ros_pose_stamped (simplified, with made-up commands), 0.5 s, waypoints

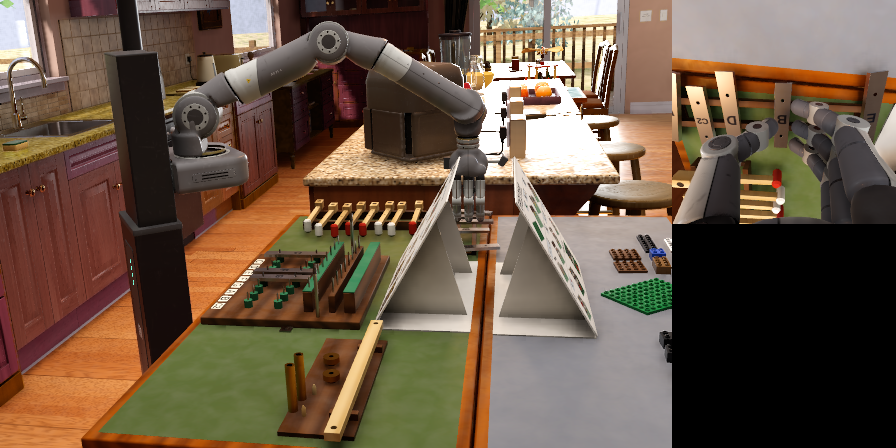R 690 -312 73, 0 0 -100, -57 -82 0, 17, tips 0 -20 176, 30 17 178, 0 21 178, -30 19 178. Base. Camera -430 -1982 627, 38 88 -27, 91 -41 -6
pose: {position: {x: 0.6904, y: -0.3117, z: 0.0732}, orientation: {x: -0.954, y: 0.300, z: 0.000, w: 0.001}}
gripper: {position: 0.0172}
thumb: {thumb_x: 0.0000, thumb_y: -0.0200, thumb_z: 0.1757}
index: {index_x: 0.0303, index_y: 0.0173, index_z: 0.1778}
middle: {middle_x: 0.0000, middle_y: 0.0206, middle_z: 0.1781}
ring: {ring_x: -0.0303, ring_y: 0.0186, ring_z: 0.1780}
base: {forward: 0.0000, left: 0.0000, turn_left: 0.000}

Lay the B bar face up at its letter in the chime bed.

pose: {position: {x: 0.6832, y: -0.3075, z: 0.0450}, orientation: {x: -0.952, y: 0.305, z: -0.001, w: 0.000}}
gripper: {position: 0.0077}
thumb: {thumb_x: 0.0000, thumb_y: -0.0143, thumb_z: 0.1745}
index: {index_x: 0.0303, index_y: 0.0147, index_z: 0.1773}
middle: {middle_x: 0.0000, middle_y: 0.0149, middle_z: 0.1770}
ring: {ring_x: -0.0303, ring_y: 0.0140, ring_z: 0.1774}
base: {forward: 0.0004, left: 0.0000, turn_left: 0.000}
